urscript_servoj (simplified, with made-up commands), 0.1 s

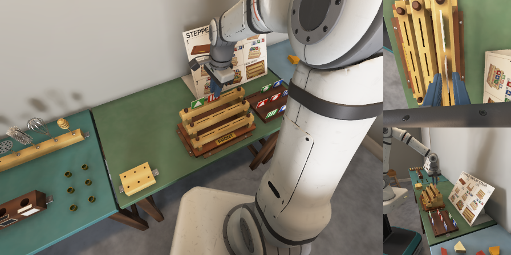R joints -21 15 113 0 52 73, 483 164 181, 0 0 -100, 79 61 0, 16. Torso joints 435. Camera -7 163 673, 54 10 -83, 18 -98 0
servoj([-0.3670, 0.2554, 1.9785, 0.0046, 0.9042, 1.2727])
rq_move(217)
set_torso([0.435])

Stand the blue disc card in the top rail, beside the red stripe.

servoj([-0.2887, 0.2285, 1.9548, 0.0049, 0.9571, 1.1946])
